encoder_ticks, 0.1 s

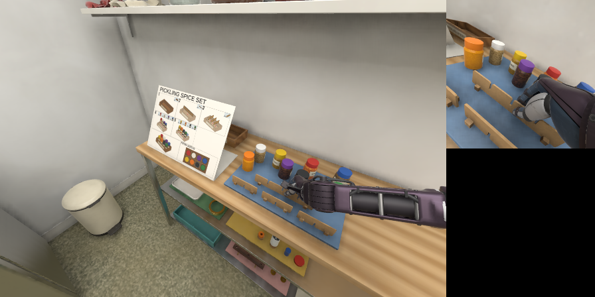R joints 98 72 -125 124 27 -57 119, 479 -277 38, 23 24 -94, 82 -56 6, 0, tips 13 36 105, 17 48 106, 3 46 106, -11 43 103, -24 43 92. Torso joints 574. Base. Head -7 38. Camera 136 -13 528, 78 -9 -62, -12 -99 0
3168,2866,626,3459,2352,1399,3405,0,13,36,105,17,48,106,3,46,106,-11,43,103,-24,43,92,574,0,0,2048,1971,2484

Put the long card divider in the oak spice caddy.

3213,2886,646,3483,2414,1374,3353,0,14,48,100,17,41,103,3,43,104,-10,40,102,-23,44,92,574,0,0,2048,1971,2484
